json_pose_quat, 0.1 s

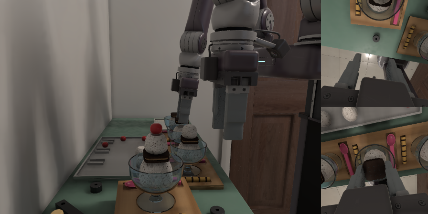R 357 18 117, 12 0 -99, 1 -100 0, 42. L 324 332 172, 1 0 -100, 1 -100 0, 53. Base. Camera 448 701 272, -3 -98 -18, -100 3 1
{"right": {"position": [0.357, 0.018, 0.117], "rotation": [0.002, 0.998, 0.003, 0.059], "gripper": 0.042}, "left": {"position": [0.324, 0.332, 0.172], "rotation": [0.001, 1.000, 0.007, 0.004], "gripper": 0.053}, "base": [0.000, 0.000, 0.000]}

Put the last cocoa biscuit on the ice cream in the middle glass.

{"right": {"position": [0.357, 0.018, 0.105], "rotation": [0.002, 0.998, 0.008, 0.058], "gripper": 0.040}}
